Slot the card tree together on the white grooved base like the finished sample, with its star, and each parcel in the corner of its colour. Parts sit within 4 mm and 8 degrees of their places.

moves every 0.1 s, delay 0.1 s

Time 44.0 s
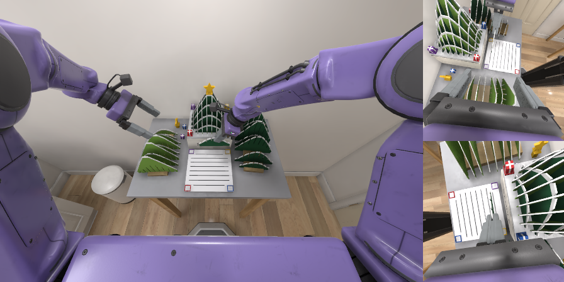C555 R505622341456590500502501600001e557515286 L452591338564576499499500400094e454507276 E500554

R491543501
R498533500
R501519500
hold
hold
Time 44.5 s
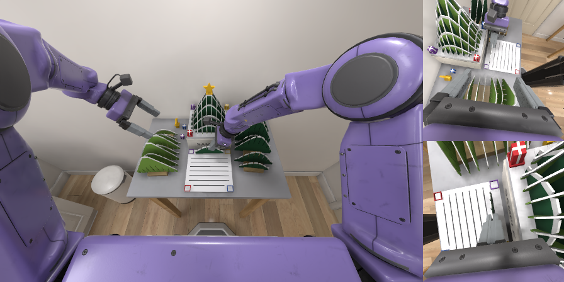C555 R502635341456590501502500600001e555522294 L452591338564577499499500400094e453507276 E500554

hold
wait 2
R501501500
R501503500499499500500
R502505500
R502506500
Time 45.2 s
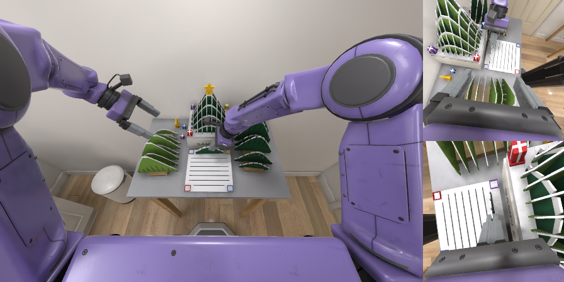C555 R503635341456590501502500600001e555522294 L452591338564576499499500400094e453507276 E500554

R501504501
R500502502
R500501502
hold
R499501500
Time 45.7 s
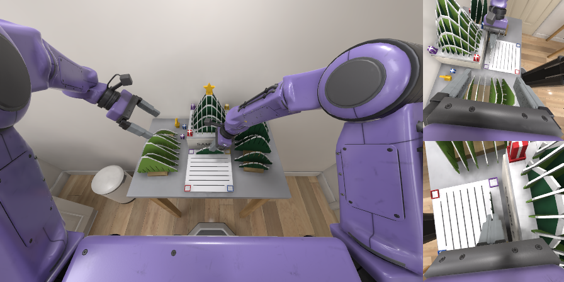C555 R503637341456590500501501600001e556524295 L452591338564576499499500400094e453507276 E500554

R498501499
R497502499
R498503499
R499503499500500501500
R501504499500500502500
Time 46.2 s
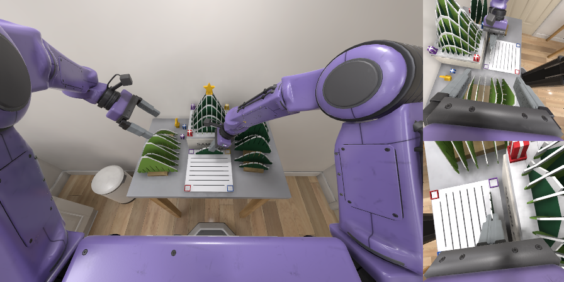C555 R502638341456590500501501600001e555524295 L452591338564576499499500400094e453507276 E500554

R502506499500500503500
R502507500500500503500
R501506500
R501505500
hold
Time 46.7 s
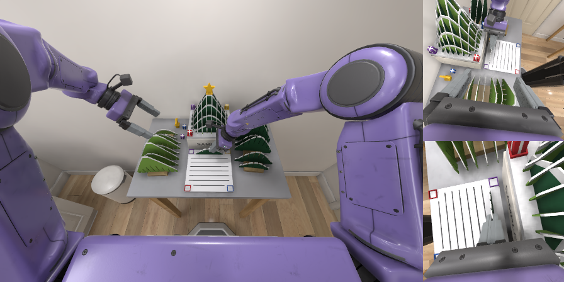C555 R503640341452588500501501600001e559526297 L452591338564576499499500400094e453507276 E500554

hold
hold
R500501500500500500511
hold
hold
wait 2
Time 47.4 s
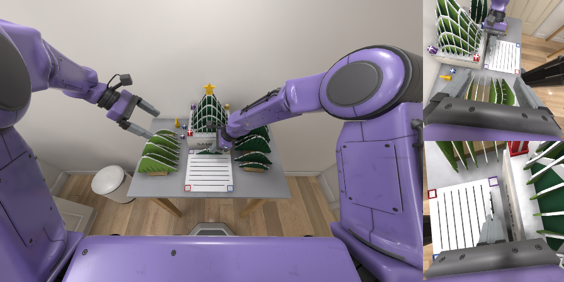C555 R503640341452588500501500600012e559527298 L452591338564576499499500400094e453507276 E500554

R500500500
hold
hold
hold
R500486500
R501471500
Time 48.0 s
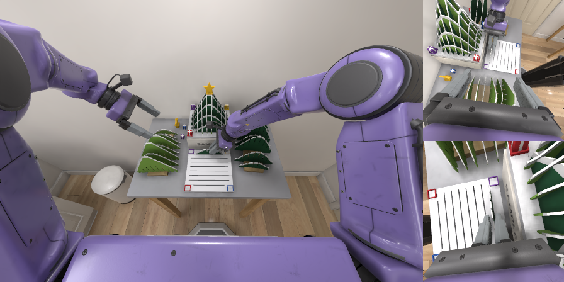C555 R503640341452588500501501600012e559526297 L452591338564576499499500400094e453507276 E500554

R507455498
R517450493500501500500
R533459487500502500500
R548473483499503500500
R558488480499503500500
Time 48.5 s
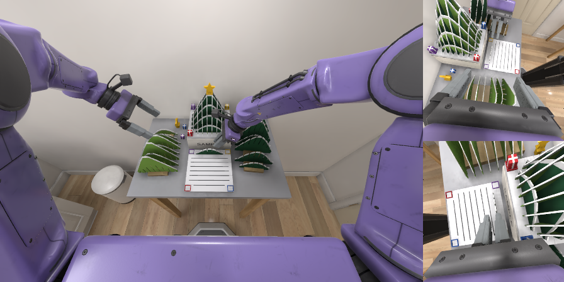C555 R510623339452588502503500600012e563515288 L452591338565576499498500400094e454507276 E500554

R563495479499503500500
R563499478500503500500
R563500477500503499500
R562501478500503499500
R559501479499503499500
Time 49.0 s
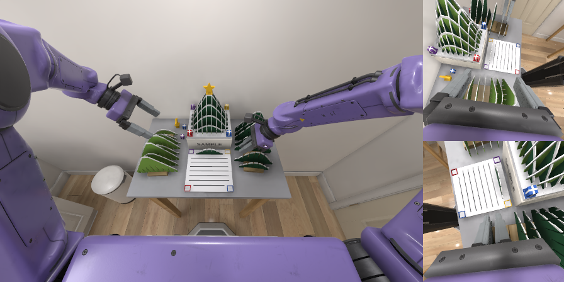C555 R539620328452588504509500600012e582508274 L452591338565576499498500400094e453507276 E500554

R549501483
R536501487499502500500
R521501492
hold
hold
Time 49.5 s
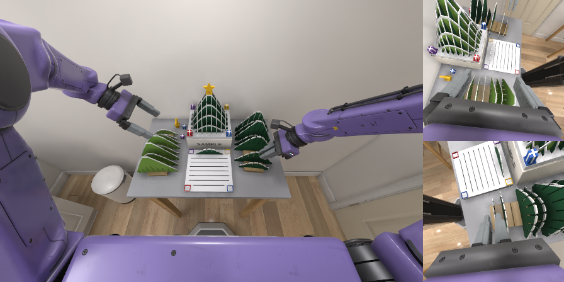C555 R554620323452587505511501599012e590508267 L452591338564576499499500400094e453507276 E500554

hold
hold
hold
R500511500
R499522500
R499535500
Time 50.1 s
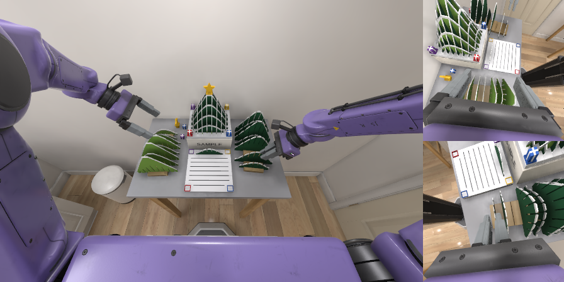C555 R554622323452588505511501599012e590509270 L452591338564576499499500400094e453507276 E500554

R500539501
R501536500
R501529500
R500520499
R500515499
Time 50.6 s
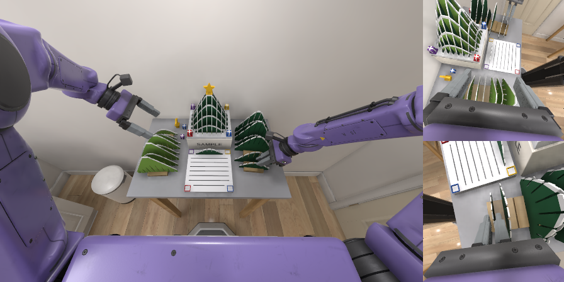C555 R554637323452588504511501599012e595518280 L452591338564577499499500400094e453507276 E500554

R500509499
R500504500
hold
hold
R500500500500500500487
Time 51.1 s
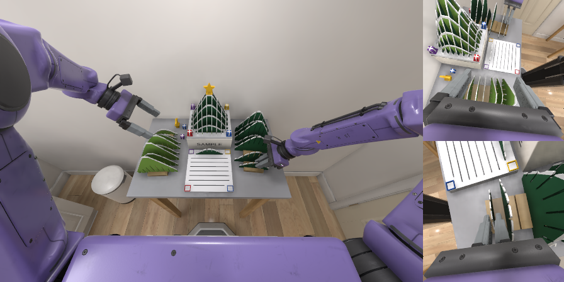C555 R554640323452588505511501599012e595519281 L452591338564576499499500400094e453507276 E500554

hold
R500500500
hold
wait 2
R500489500
R499478499
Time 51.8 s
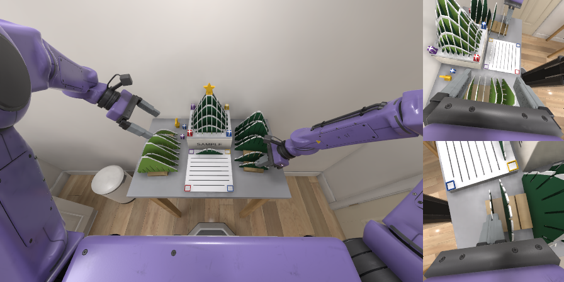C555 R554640323452588505511501599001e595519281 L452591338564576499499500400094e453507276 E500554

R496467498
R490463496
R478464491500499499500
R465469487500498499500
R453479481500497499500
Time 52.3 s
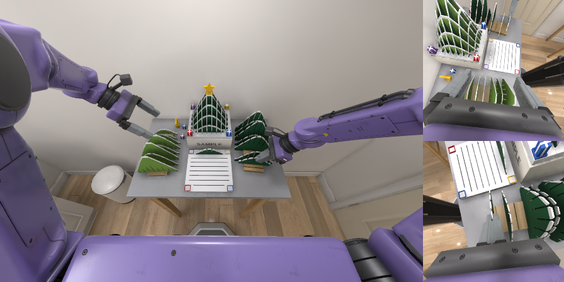C555 R549626321453588505511500599001e590510273 L452591338564576499498500400094e453507276 E500554

R445486478500496499500
R441491476
R439493475500497499500
R439494475500497500500
R440496475500496500500
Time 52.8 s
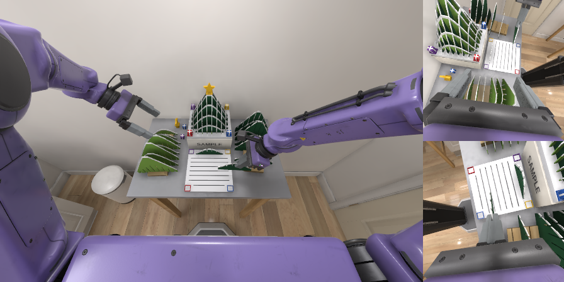C555 R522620310455589503506500600001e574503268 L452591338564577499498500400094e453507276 E500554

R443504477500496500500
R449514479
R464528486500498500500
R478537492
R491536497
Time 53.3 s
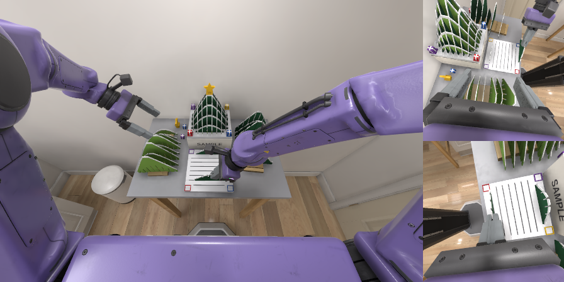C555 R503628303456590501502500600001e563507277 L452591338564576499499500400094e454507276 E500554

R498530499
R500517500500500501500
hold
hold
hold
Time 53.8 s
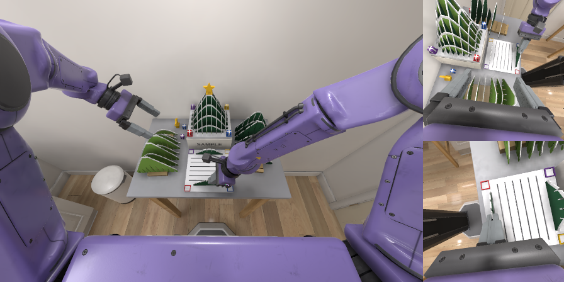C555 R502636302455589500501500600001e564513285 L452591338564576499499500400094e453507276 E500554

hold
hold
hold
R500502501
R500504501501500499500
R500504501
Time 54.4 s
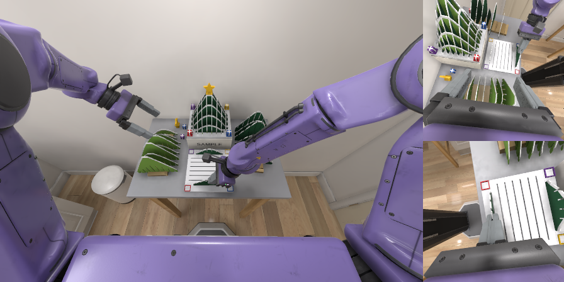C555 R502636303455590501501500600001e564514286 L452591338564576499499500400094e453507276 E500554

R500503501
R500502502
hold
R499501501
R499502500500500500500
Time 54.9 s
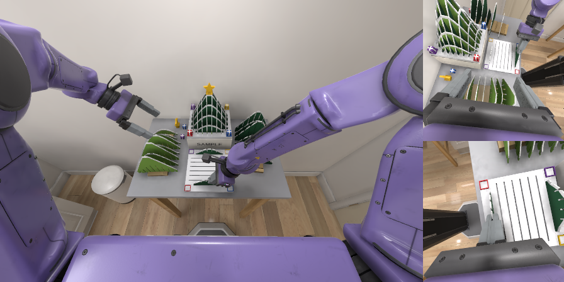C555 R502637303456590501501500600001e564514287 L452591338564576499499500400094e453507276 E500554

R498502499
R498503499
R499503500500500501500
R500504500500500502500
R501504500500500503500
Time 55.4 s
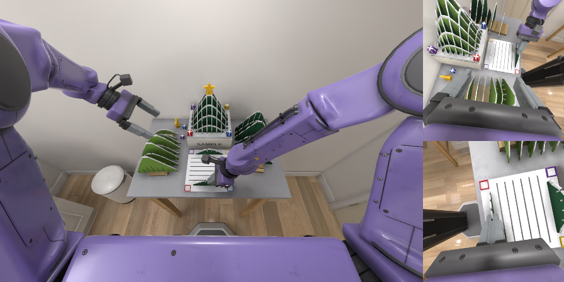C555 R502638303455589501501500600001e565516288 L452591338564576499499500400094e453507276 E500554

R502506500500500503500
R501506500
R501505500
R500503500
hold
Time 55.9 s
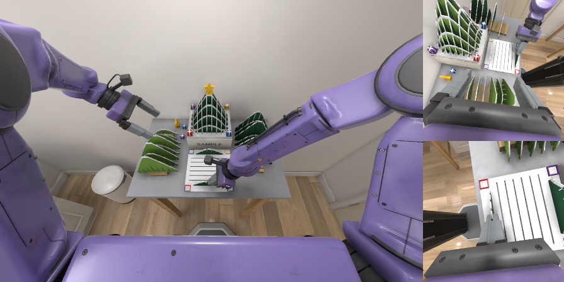C555 R502640303452588501501500600001e569519292 L452591338564576499499500400094e453507276 E500554

hold
hold
R500501500500500500511
hold
hold
hold
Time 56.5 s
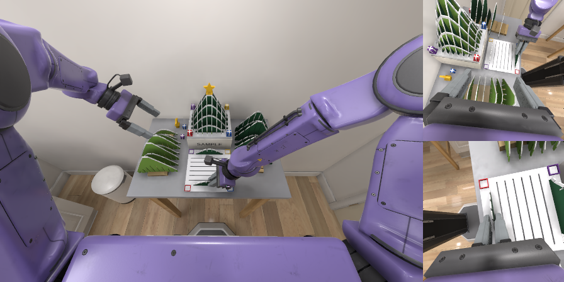C555 R502640303452588501501500600012e570520292 L452591338564576499499500400094e453507276 E500554

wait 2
R500487500
R501473501
R505457503
R512450505500501500500
R525454513500502500500
R538464519500502500500
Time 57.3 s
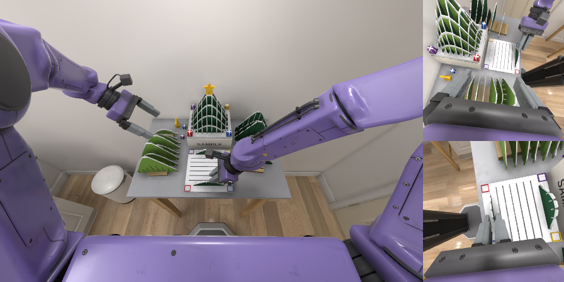C555 R504628304452588501501499600012e568509279 L452591338564576499498500400094e453507276 E500554

R548476526500502500500e524490474
R553484529500502500500
R555489530499503500500
R555491530499503500500
R555491530500503499500
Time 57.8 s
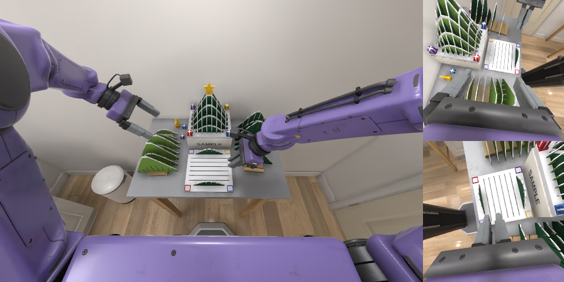C555 R525616315452587503505500600012e579504266 L452591338564576499499500400094e453507276 E500554

R555491529500503499500
R554491529500503499500
R552492527500503499500
R542494523
R531496516500502499500
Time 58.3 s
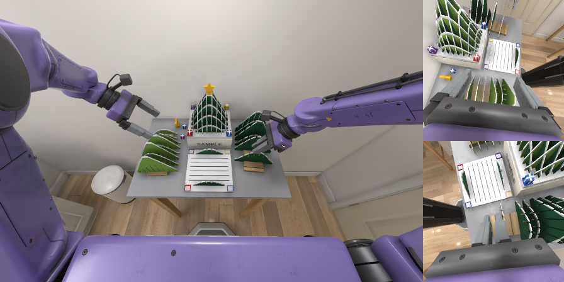C555 R549612327452588505510500600012e586505265 L452591338564576499499500400094e453507276 E500554

R517498509
hold
R501500501500500500500
R500500500
hold
